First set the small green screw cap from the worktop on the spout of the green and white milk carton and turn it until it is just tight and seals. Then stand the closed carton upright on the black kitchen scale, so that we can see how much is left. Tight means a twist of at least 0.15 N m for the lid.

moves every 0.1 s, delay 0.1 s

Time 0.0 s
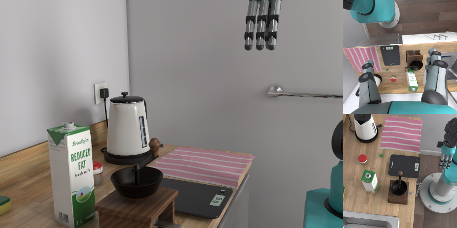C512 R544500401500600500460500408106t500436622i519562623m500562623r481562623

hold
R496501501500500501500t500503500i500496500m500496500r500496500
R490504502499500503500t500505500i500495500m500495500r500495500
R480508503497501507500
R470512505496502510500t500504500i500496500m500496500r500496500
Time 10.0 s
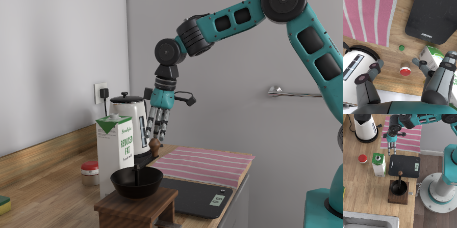C512 R487564477486599506496506400055t500460622i519586608m500530623r481586608

R471541506496495491500t500509500
R472540502497496492500t500508500
R476535499498497494500t500504500
R483529500498499496500t500505500
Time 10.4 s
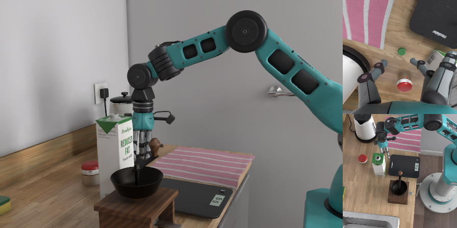C512 R477579479497600501502501400045t500467622i519586608m500527624r481586608

R491521500499499498500t500503500m500495499
R497513500t500507499i500498502m500488497r500497503
Rt500502500i500499500m500501500r500501500
Rm500504501
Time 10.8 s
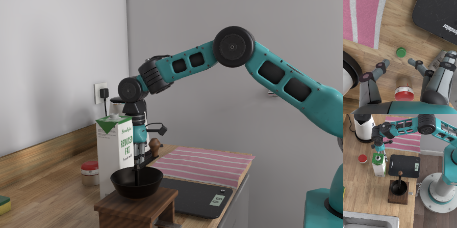C512 R473587478500600500504500400033t500472622i519585610m500520622r481585609

R500500500i500501499r500501499
Ri500503497
Ri500503497m500501500
Ri500503497
Ri500502498
Ri500502498
Rt500502500i500503497m500498500
R500503499t500504499i500503497m500495499r500501499
R501507499t500502500m500498500
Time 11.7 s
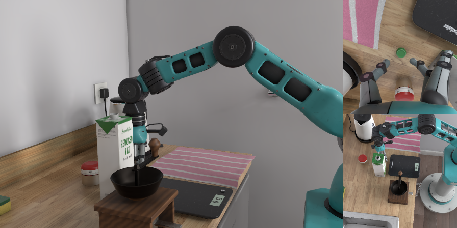C512 R473587478500600500503500400039t500472622i519582612m500526623r481585610

R501513498i500502498r500502498
R500517498m500501500
R500517498i500502498
R501514499i500502498
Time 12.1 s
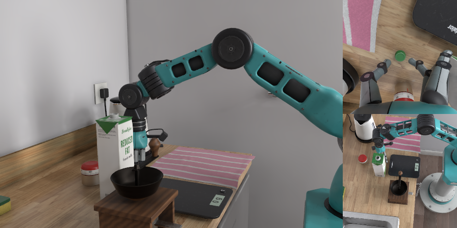C512 R473592478500600500503500400035t500474622i519581613m500524623r481585610

R501509500
R500505500
Ri500504497
R500501500
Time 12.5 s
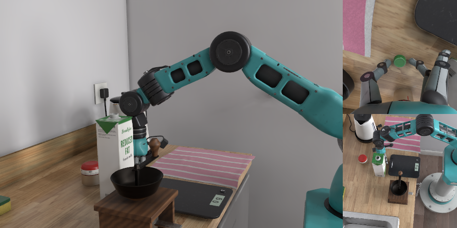C512 R474596477500600500503500400036t500474622i519580614m500524623r481585610

Rt500504500i500506495m500497500r500502498
Rt500507500m500493500
Rt500511500m500490500
Rt500503500m500498500
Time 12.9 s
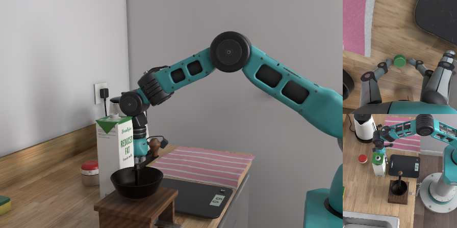C512 R474596478500600500503500400029t500477622i519585609m500521623r481584610

Rt500507498i500499501m500492498r500500499
Rt500509497i500496503m500487495r500497502
Rt500510496i500493506m500485494r500495504
Rt500511497m500485495r500495504
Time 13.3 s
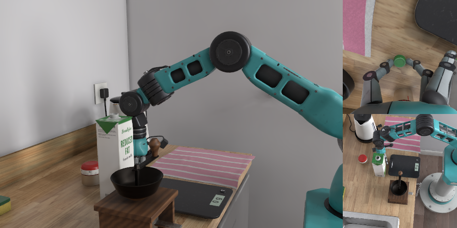C512 R474596478500600500503500400023t500480622i519584610m500518623r481582612

Ri500495504r500497502
Ri500495504r500498501
Rr500498501
R500499500i500497502r500496502
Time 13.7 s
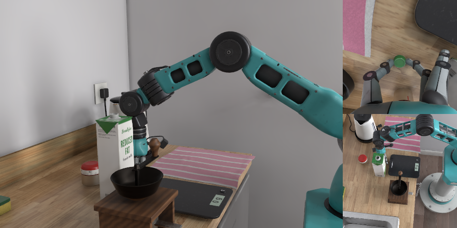C512 R474596478500600500503500400022t500480622i519578615m500517623r481576617

R500495500r500495503
R501487501500499500500
R504477502500497500500t500508497m500488496r500495502
R508467503500494500500t500505499m500492498r500497501
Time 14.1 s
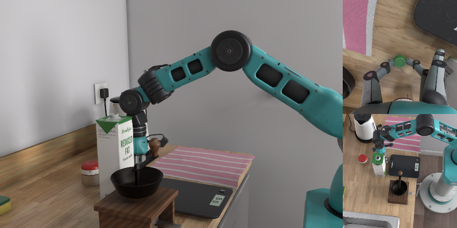C512 R474594478500600500504500400022t500481622i519573619m500517623r481571619

R512459505500489500500t500504499i500503498m500494498r500499500
R513455504500486500500i500504497r500502499
R513454501500484500500r500503499
R509456494500483500500i500504497r500503499
